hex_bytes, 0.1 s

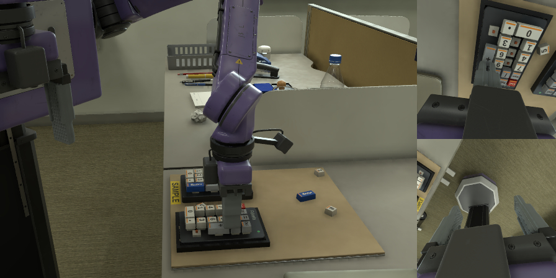R -207 195 422, 0 100 0, -57 0 -82, 94. L 37 414 597, 1 100 0, -9 0 100, 4. Base. Camera 466, 0 40 91, 100 1 0

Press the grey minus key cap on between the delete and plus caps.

8008008008008008000007E381779A7FD81D7E4ED7800800800
